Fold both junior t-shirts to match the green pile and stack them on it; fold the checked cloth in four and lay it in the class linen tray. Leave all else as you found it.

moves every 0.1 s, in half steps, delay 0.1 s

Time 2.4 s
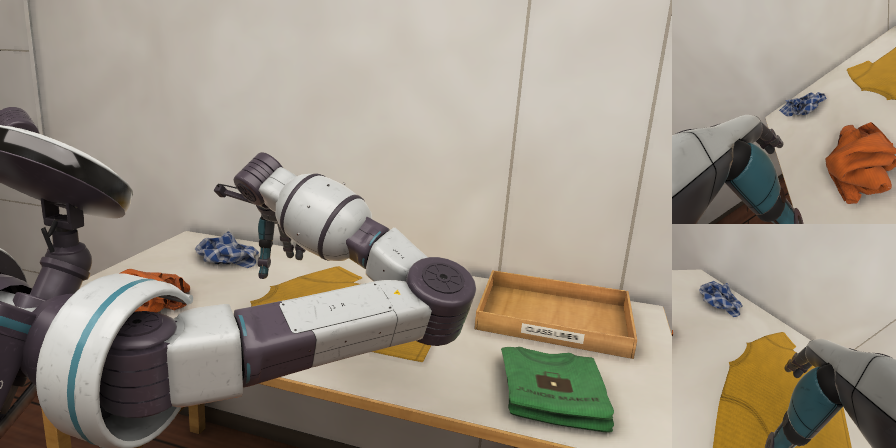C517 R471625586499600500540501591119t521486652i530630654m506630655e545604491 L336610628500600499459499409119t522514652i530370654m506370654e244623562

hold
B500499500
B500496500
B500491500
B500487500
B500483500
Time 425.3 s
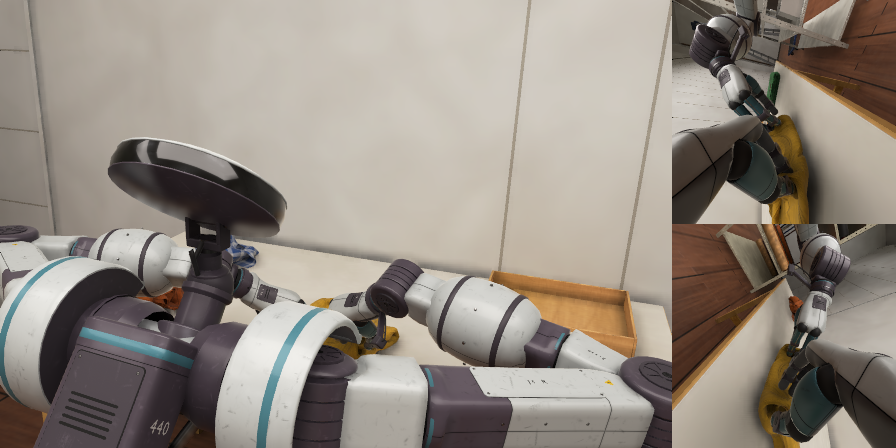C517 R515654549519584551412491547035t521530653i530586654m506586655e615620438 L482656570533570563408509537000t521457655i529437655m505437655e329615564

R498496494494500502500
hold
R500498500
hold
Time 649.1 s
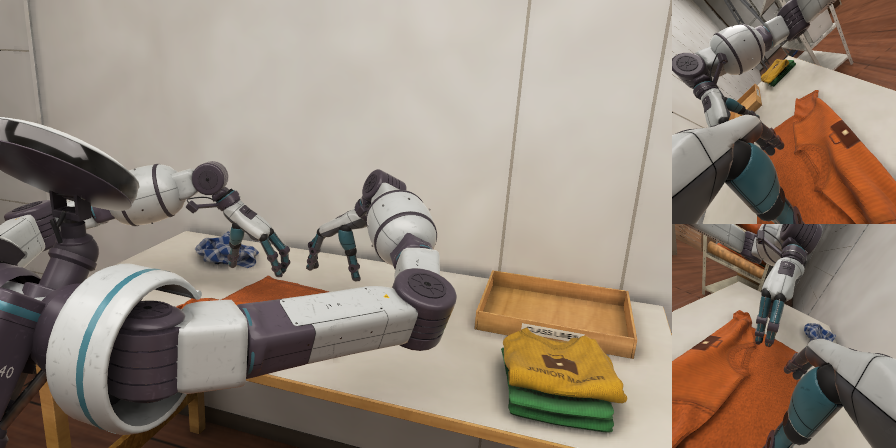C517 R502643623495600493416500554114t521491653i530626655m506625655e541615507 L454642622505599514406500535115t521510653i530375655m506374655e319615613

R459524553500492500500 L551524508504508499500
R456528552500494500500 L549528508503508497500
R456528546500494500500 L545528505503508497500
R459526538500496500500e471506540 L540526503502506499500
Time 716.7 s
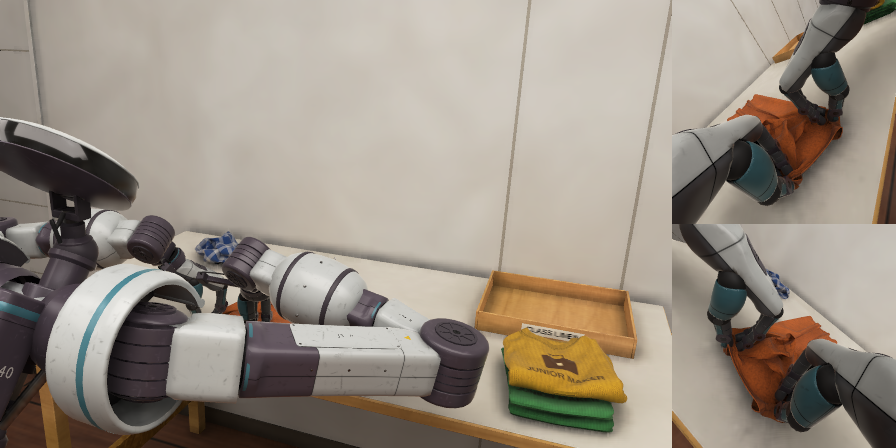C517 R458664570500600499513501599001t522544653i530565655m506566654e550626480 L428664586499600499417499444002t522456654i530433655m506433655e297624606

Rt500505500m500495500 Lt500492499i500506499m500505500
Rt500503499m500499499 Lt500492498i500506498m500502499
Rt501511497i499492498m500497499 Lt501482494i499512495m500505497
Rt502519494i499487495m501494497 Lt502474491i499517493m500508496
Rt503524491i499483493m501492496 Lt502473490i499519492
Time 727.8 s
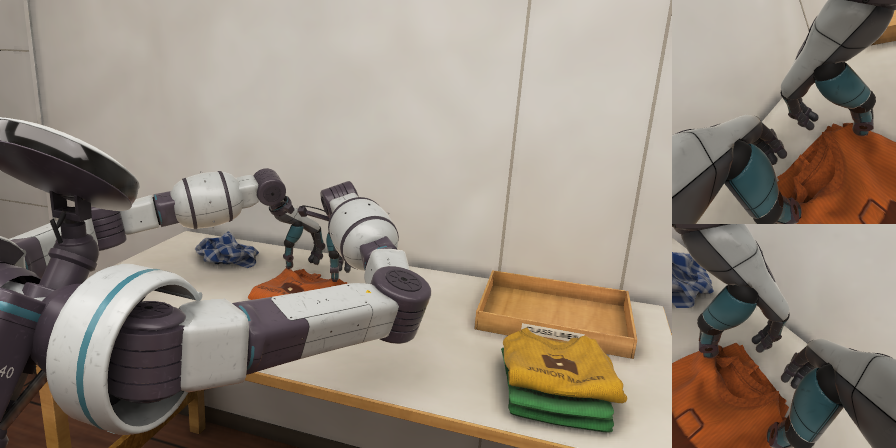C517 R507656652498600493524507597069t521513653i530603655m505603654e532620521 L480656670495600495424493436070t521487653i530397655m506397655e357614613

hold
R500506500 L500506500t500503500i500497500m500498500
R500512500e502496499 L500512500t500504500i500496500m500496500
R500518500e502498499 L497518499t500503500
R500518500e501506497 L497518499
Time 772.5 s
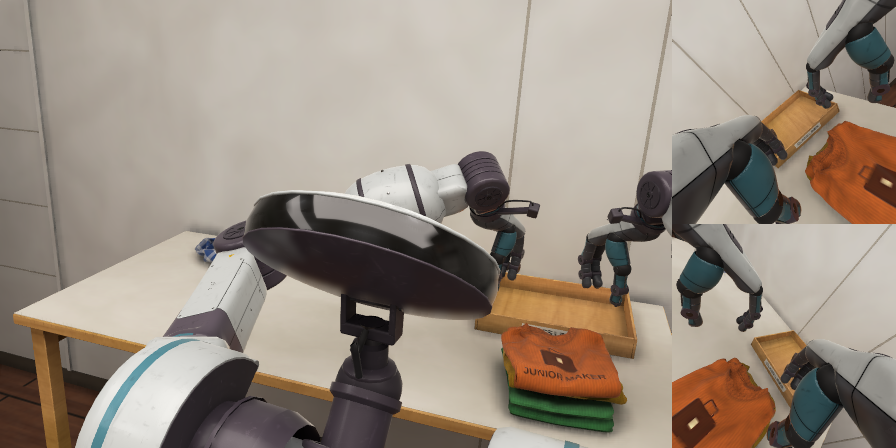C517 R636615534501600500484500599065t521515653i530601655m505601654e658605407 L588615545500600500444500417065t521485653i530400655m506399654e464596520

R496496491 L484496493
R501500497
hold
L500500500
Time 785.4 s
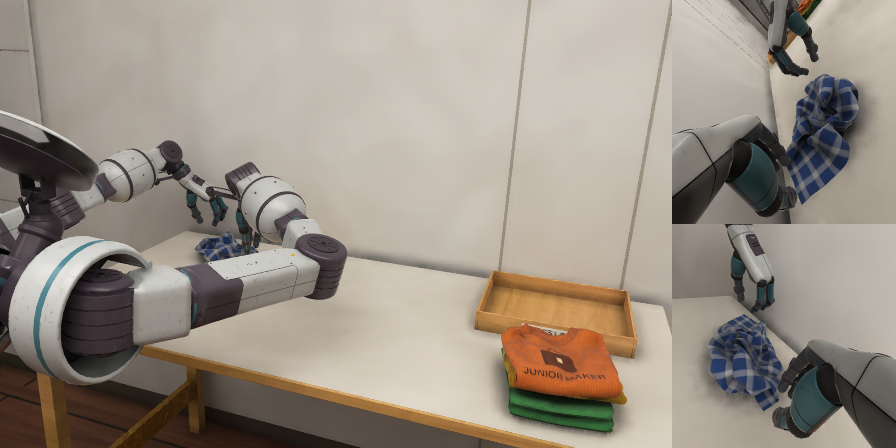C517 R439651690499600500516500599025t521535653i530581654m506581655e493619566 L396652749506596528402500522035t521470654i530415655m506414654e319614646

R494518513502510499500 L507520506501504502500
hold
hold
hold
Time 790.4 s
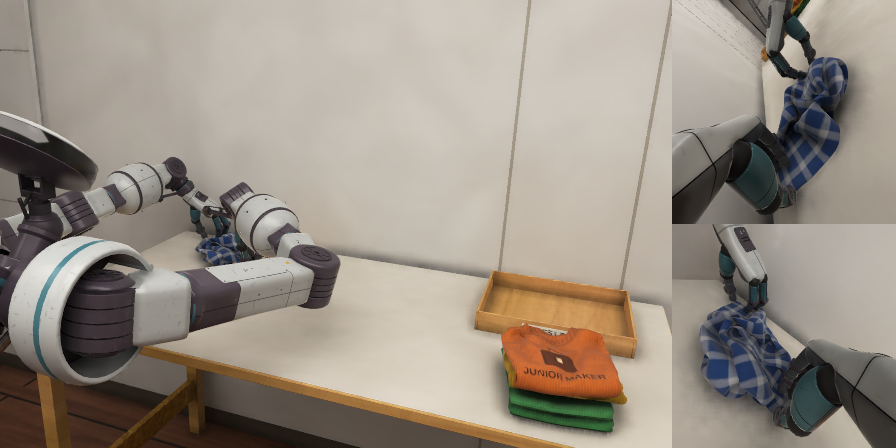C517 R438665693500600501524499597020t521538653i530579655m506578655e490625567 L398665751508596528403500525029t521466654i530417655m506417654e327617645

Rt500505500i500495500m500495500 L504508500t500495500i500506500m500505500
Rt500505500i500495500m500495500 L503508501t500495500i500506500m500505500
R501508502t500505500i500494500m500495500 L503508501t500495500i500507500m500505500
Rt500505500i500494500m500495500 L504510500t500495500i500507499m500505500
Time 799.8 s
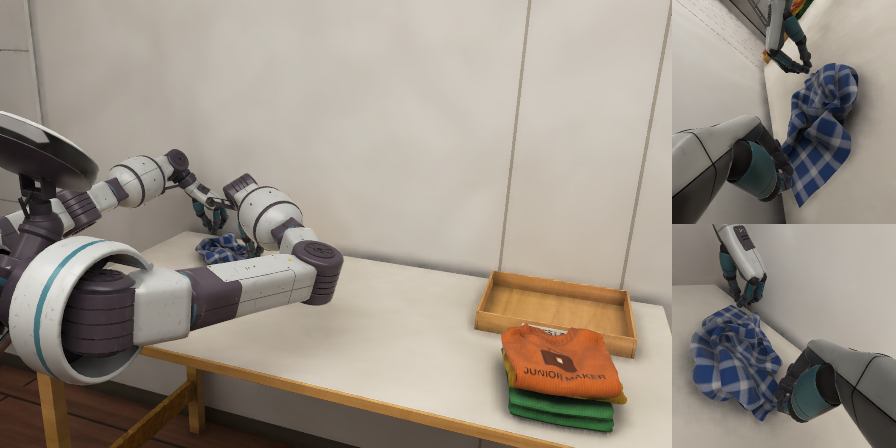C517 R441659692500600501524499597000t520553653i530566655m506563654e492622566 L400658751507596528403500525000t520449652i531435655m506436655e329614645

Rt501501499i500497499m499500500
Rt501499500i500498500
Rm501501500
Rt501501499i500498499m501500500
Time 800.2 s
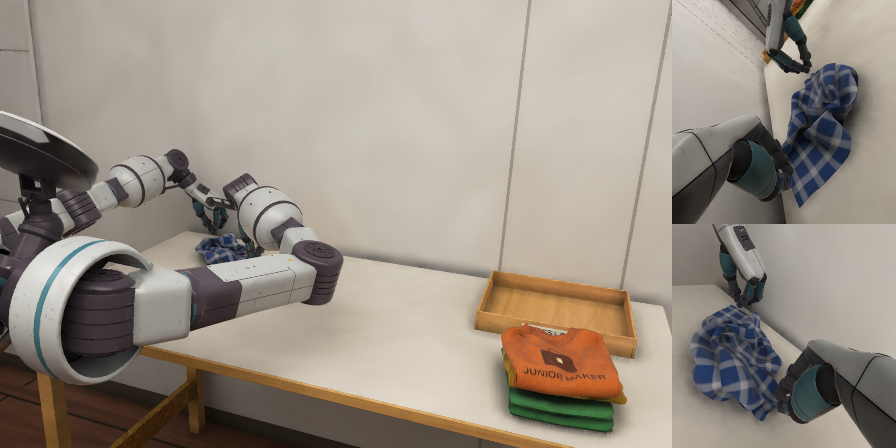C517 R441659692500600501524499597000t520552653i530565655m505563654e492622566 L400658751507596528403500525000t520449652i531434655m506436654e329614645

hold
Rt501502499
hold
R500498500500496500500t501495501i500506501m500507501 L499498498t501506501i500494501m500493501
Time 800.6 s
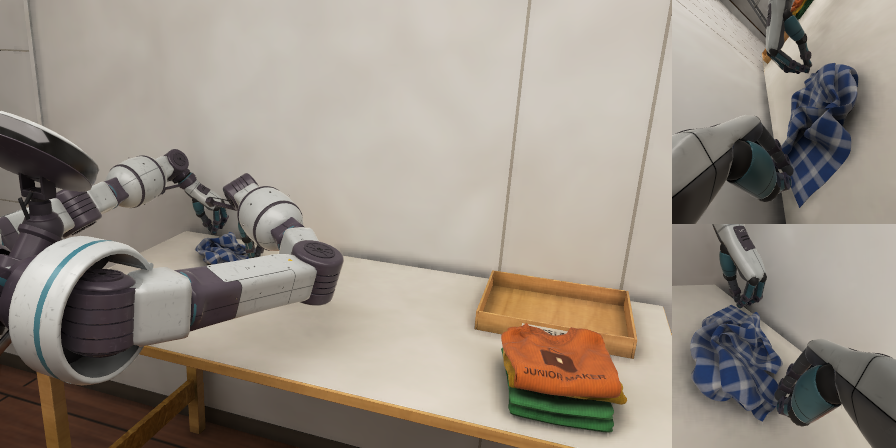C517 R441659692500600501524499597000t520551652i530565655m506563654e492622566 L400658751507596528403500525000t520449652i531434655m506436654e329614645

R499492498500490500500t501481502i501516502m500518502 L497494497t500521502i501487501m500482502
R499488498500486500500t501471501i501524501m500523501 L496490495t500531501i500474502m500477501
R499484496500482500500i500523500m500523500 L494488491497500499500t500526500i500474500m500476500
R497482497500476500500i499515499e509488494 L494486490i499482499m500484499
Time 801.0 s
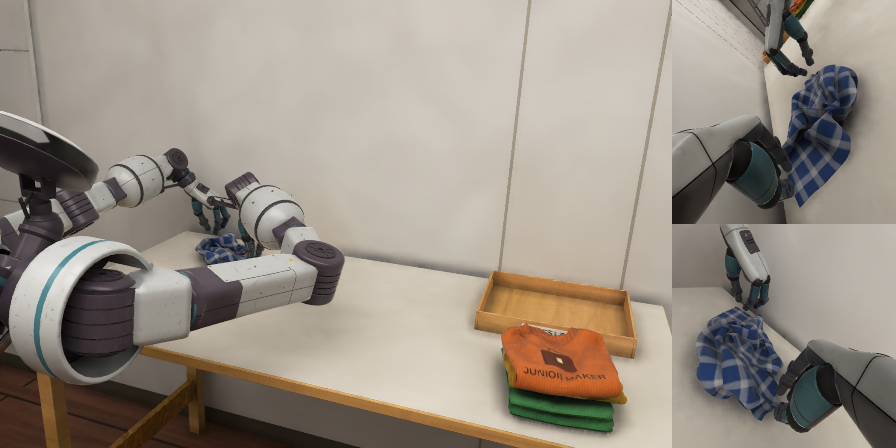C517 R441657692500600501518499598022t521536654i531579656m506579655e492622566 L399657750507596528403500525024t521466654i531422656m506420655e327614645

R497480499500472500500i499507499 L494486490497502499500
R497480499500472500500 L494486490t501501500i499498499
R499482498500472500500t501500500i500500499 L494484490
R497482499501472502500 L494486490497502499500
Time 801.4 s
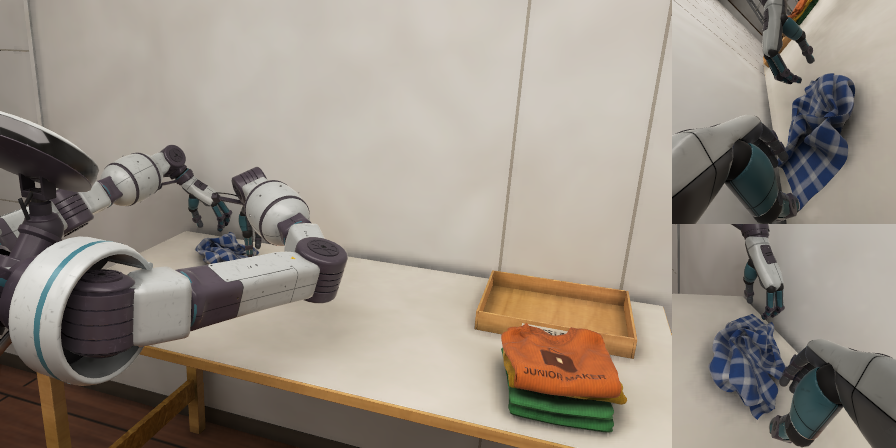C517 R440653691501600501499499600051t521522653i530594655m506593655e494620564 L398654748508596527403501526055t521480653i530404655m506404654e322615645

R497484499499474503500 L494488490
R497488499498474501500 L496488489
R496490501500472500500 L494490490498500501500
R496494501500472500500 L494492490
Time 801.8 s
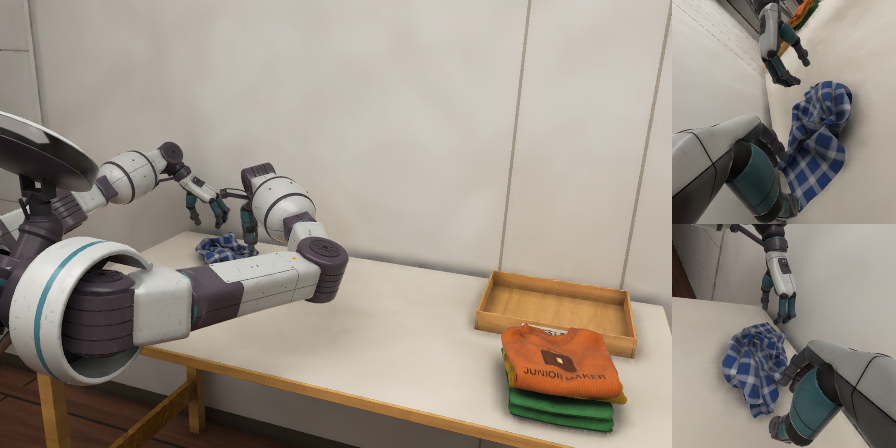C517 R440649691500600501478499598050t522523653i530593654m506593655e494620564 L397651745508596526404501526055t521480653i530404655m506404654e318616646

R498496501501472502500e497498503 L496494489497502499500
R496496501501472502500 L496496489
R495496504500472500500 L496496489
R493500503500472500500 L493496488498500501500
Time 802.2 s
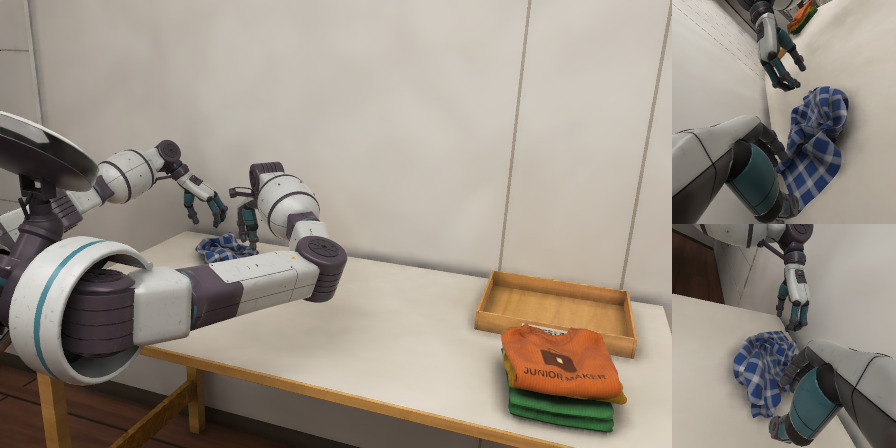C517 R439648691500600502458498591050t522523653i530593654m506593655e493620565 L396649743509597525404502527055t521480653i530404655m506404654e315617646

R493500505500474500500 L494496490
R494498507498474501500 L496496489497502499500
R490496508498472501500 L496496489
R490498508500472500500 L494496490497500499500
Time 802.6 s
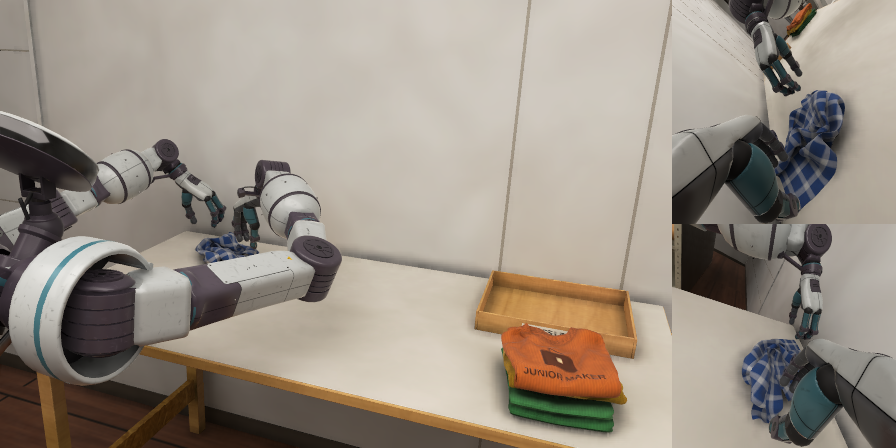C517 R438648692499600501440498580050t522523653i530593654m506593655e489621569 L395648740509597524404502528055t521480653i530404655m506404654e311618646

R489498509500472500500 L494496490e484496502
R489498509500472500500 L496498489498502501500
R489498509500472500500 L494498490
R487500512500474500500 L494500490
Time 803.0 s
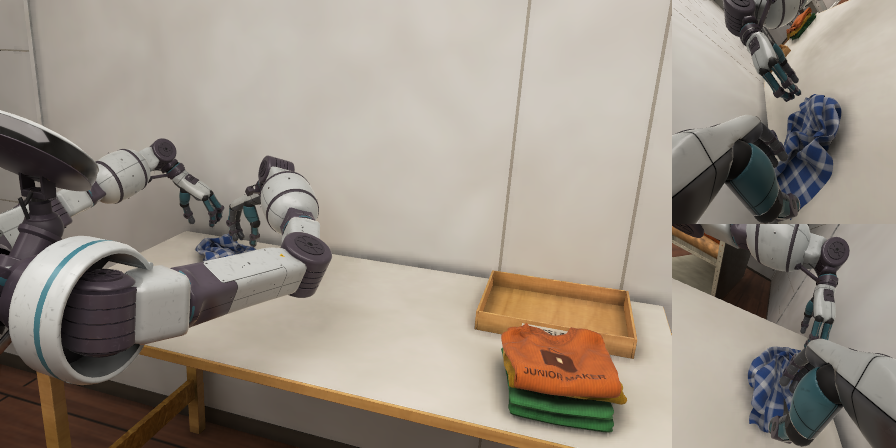C517 R435647694499600501424498565050t522523653i530593654m506593655e483621574 L393648738509597522404502528055t521480653i530404655m506404654e308618646

R487500512500474500500 L494498491498500501500
R489500509500476500500 L496498491
R489500509500480500500 L498498490
R492500507500484500500 L497500493
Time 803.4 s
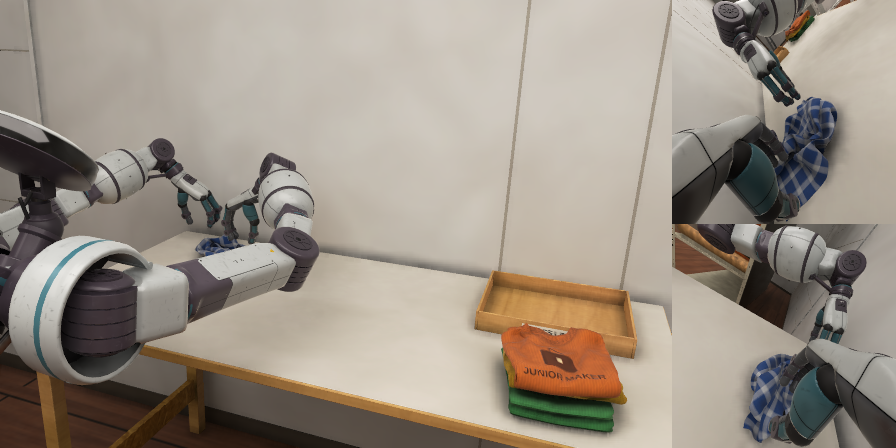C517 R433647696498600502413498549050t522523653i530593654m506593655e476620580 L392647736508597522404502528055t521480653i530404655m506404654e305619645

R493500505497490499500
R499500503497494499500
R501500502500498500500 L499500498
hold
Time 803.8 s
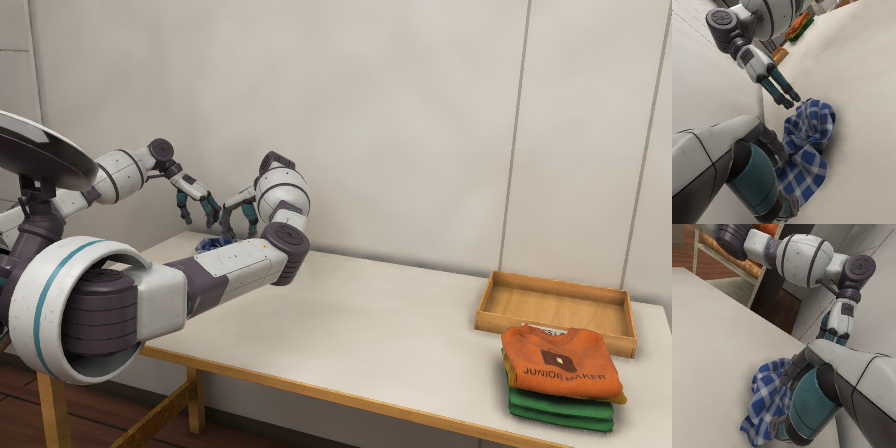C517 R431647698498600501409498541050t522523653i530593654m506593655e471618583 L392647735508597522404502528055t521480653i530404655m506404654e304619645

L500500500
hold
hold
B504500500
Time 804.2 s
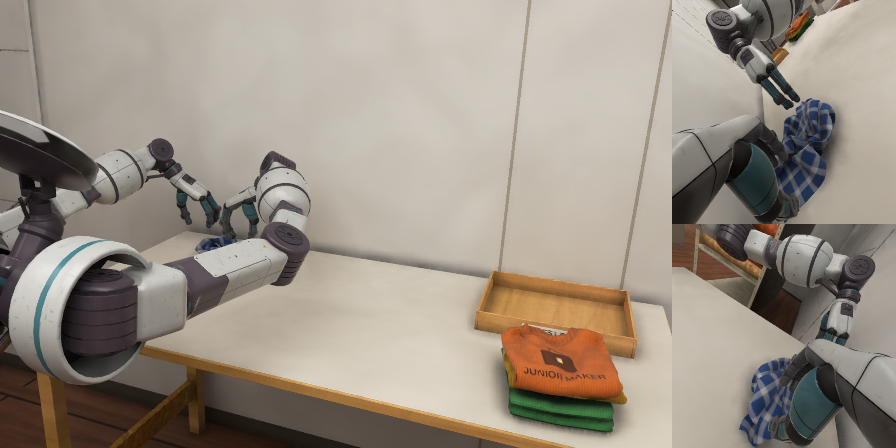C517 R431647698498600501409498541050t522523653i530593654m506593655e472618583 L392647735508597521404502528055t521480653i530404655m506404654e304620645

B517500500
R501502502 B531501500
B539501499
B536501499
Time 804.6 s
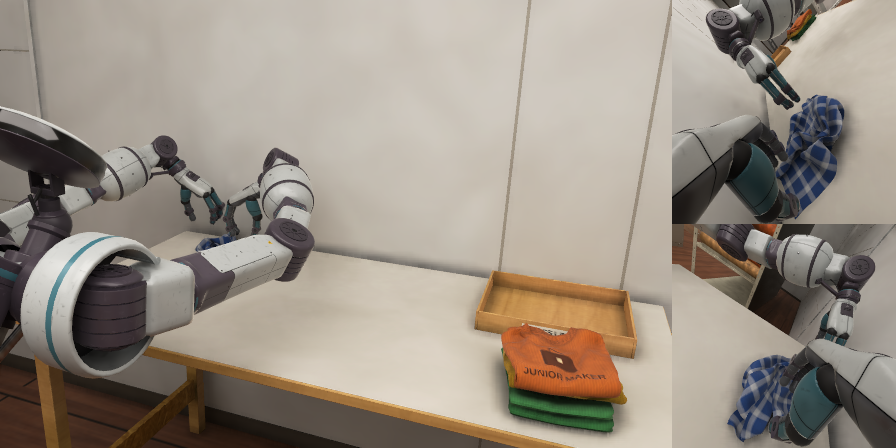C517 R435646705498600502409498541050t522523653i530593654m506593655e474618589 L395646742509597522404502528055t521480653i530404655m506404654e306619651

B524501500
hold
hold
hold
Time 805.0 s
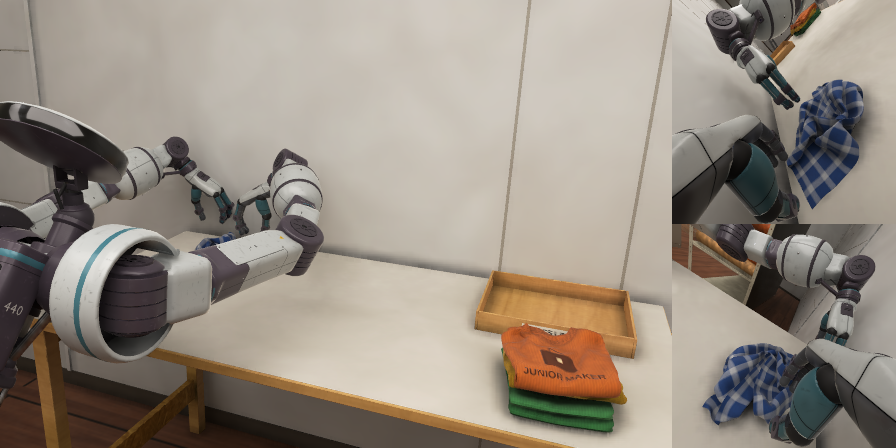C517 R439648714498600500409498541050t522523653i530593654m506593655e479618599 L399648751508597521404502529055t521480653i530404655m506404654e311619662

hold
hold
hold
hold
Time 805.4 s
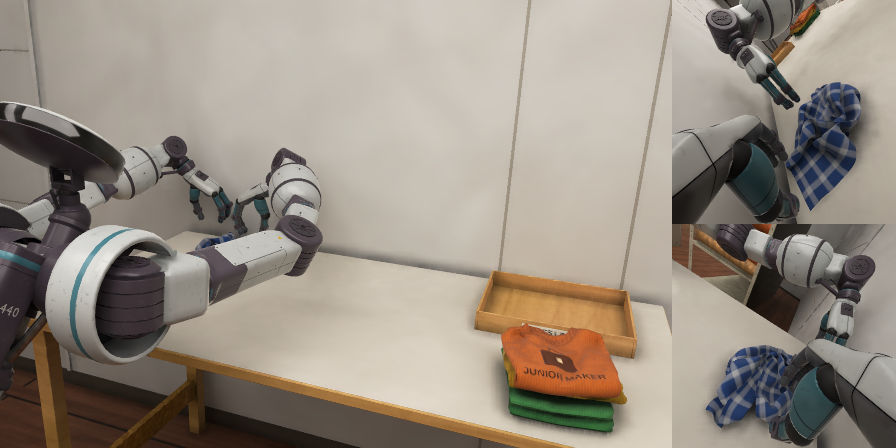C517 R438648713498600501409498541050t522523653i530593654m506593655e478618598 L399648751508597521404502528055t521480653i530404655m506404654e311620661

L499494496499500498500
hold
hold
R499512503 L504512500500498500500t500496500i500503500m500503500
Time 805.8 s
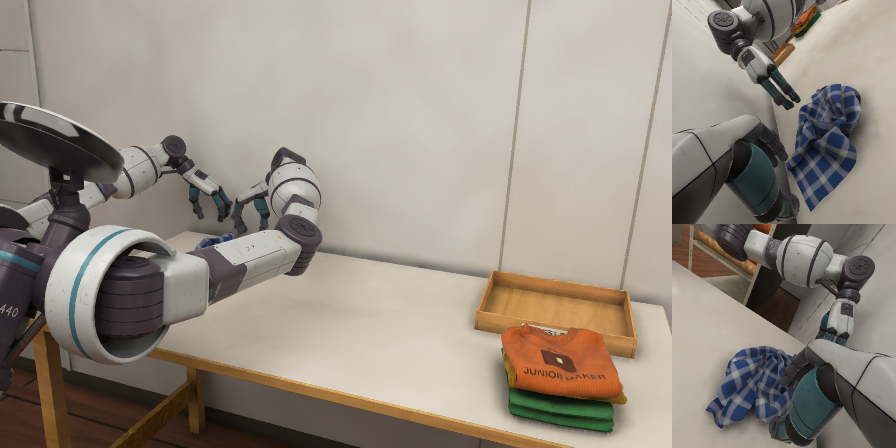C517 R438647713498600501409498541050t522523653i530593654m506593655e478618598 L399647750509597521404503528055t521480653i530404655m506404654e311620661

R497520503 L507520497t500497500i500501500m500501500
R495528504501500502500 L509528496500496500500t500491499i500505500m500502500
R495532504 L510530498t500498500i500502500m500502500
R497536503 L508534499499498498500t500497500i500503500m500501500
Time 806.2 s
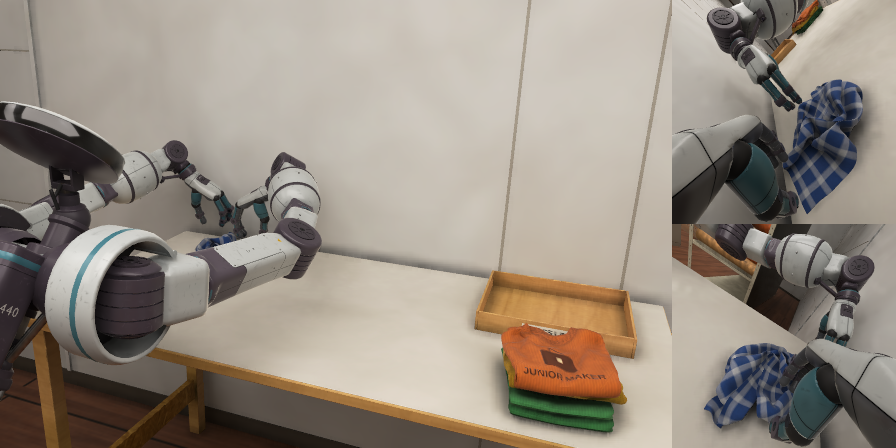C517 R437652714497600501409497541050t522523653i530593654m506593655e478620598 L400652750509597521404503526047t522474653i530407655m506406654e310622661

R497534503501500502500 L506534498t500491498i500506499m500504499
R496534501 L502534499t500501500i500501500m500501500
R496532501 L502534499
R498528501 L502532499
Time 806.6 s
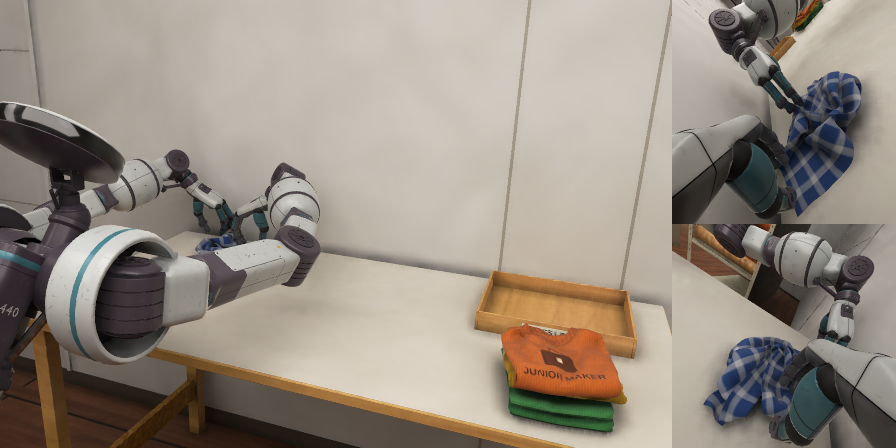C517 R437659714496600501409496541050t522523653i530593654m506593655e477625598 L401659750509597521403504526040t521471653i530411654m506409654e310626660

R500524500 L500524500499500498500
R500514500 L500512500
R500504500
hold
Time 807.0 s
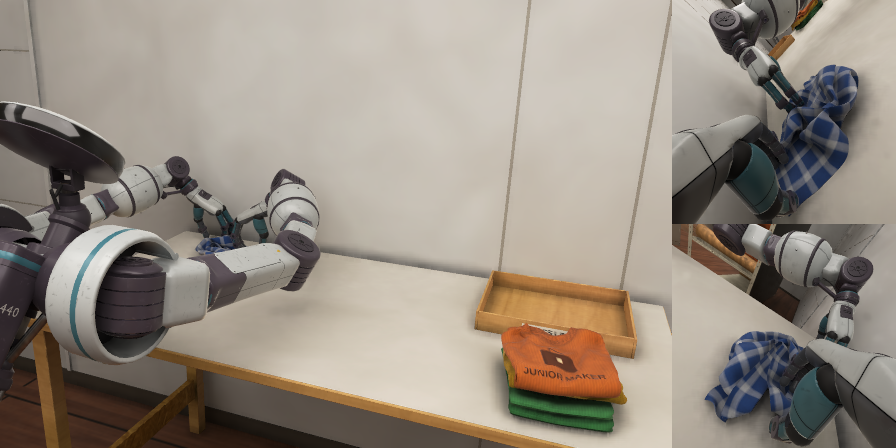C517 R437663715496600502409496541050t522523653i530593654m506593655e477628598 L402664749510597520403505526045t521475653i530409655m506409654e310629660

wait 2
L500502500
R500502500 L500504500
R500504500 L500504500
R500506500 L501504502
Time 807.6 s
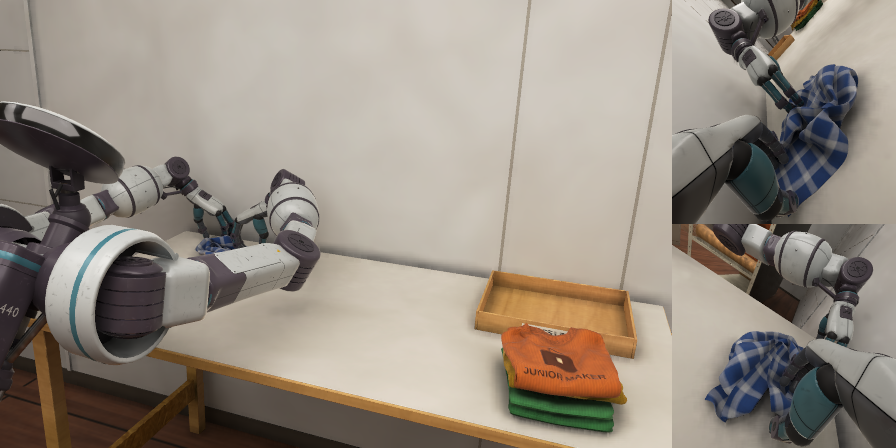C517 R437664715496600502409496541050t522523653i530593654m506593655e477628598 L402664749510597520403504526045t521475653i530409655m506409654e310630660

L501504502
R500504500 L501504502
R500504500 L500504500
R500506500 L500506500
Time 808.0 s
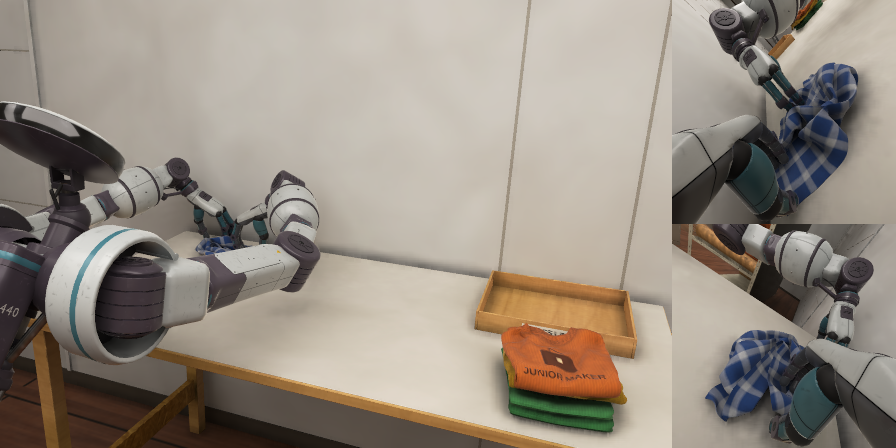C517 R437665715496600502409496541050t522523653i530593654m506593655e477628598 L402665750510597520403504526045t521475653i530409655m506409654e310630659

R498506501
R498506501 L501506502
hold
R501506502t500501500 Lt501501500
Rm500501499
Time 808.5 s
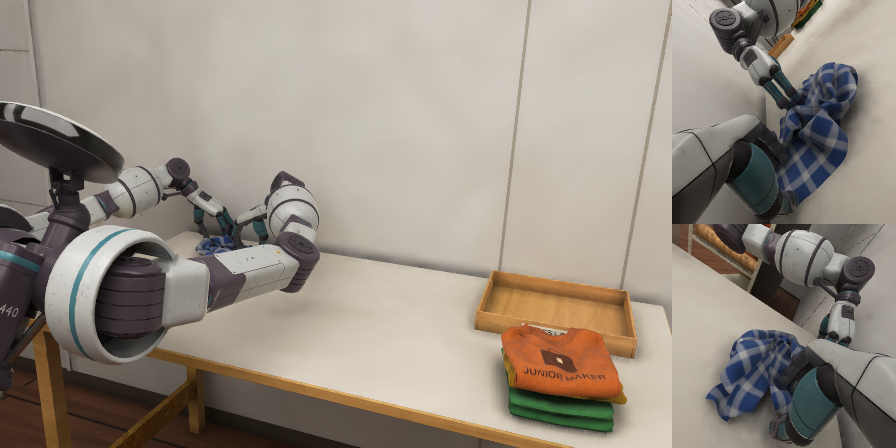C517 R436665714497600502409496541050t522522653i530593654m506593655e477629598 L402665750510597521403504526045t521475653i530409655m506409654e310630659

hold
R500506500501500502500
hold
Rm500500501
hold
